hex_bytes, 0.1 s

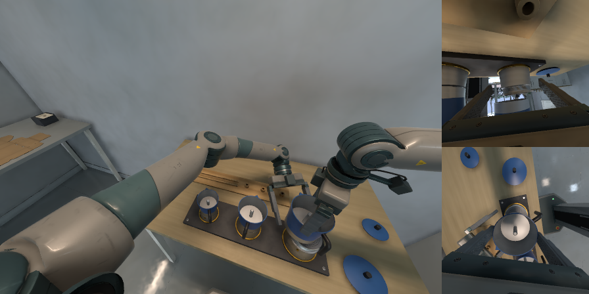R 269 431 215, 0 100 0, -63 0 -78, 115. L 282 560 258, 12 48 -87, 99 0 13, 128. Base. Camera 641, 0 63 78, 100 0 0

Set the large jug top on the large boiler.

8008008008008008002C080180481E800800800000800800800
